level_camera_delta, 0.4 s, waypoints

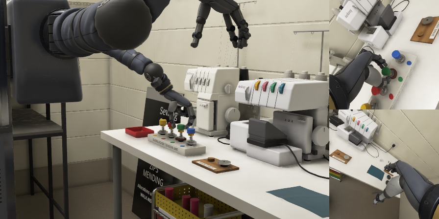R 123 -4 1038, 0 100 0, 91 0 42, 96, tips 15 -12 123, 21 106 124, 4 106 125, -13 107 122, -28 104 102. L 62 301 1607, -1 100 0, -100 -1 3, 34, tips 15 -22 124, 23 -71 125, 6 -71 125, -10 -42 64, -22 -41 58. Base. Camera 1134, 0 15 99, 100 -1 0

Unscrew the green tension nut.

R501500500500500500500 L501500500499545499499t499500500i500502500m500500500r500500501l501501501 B500500500
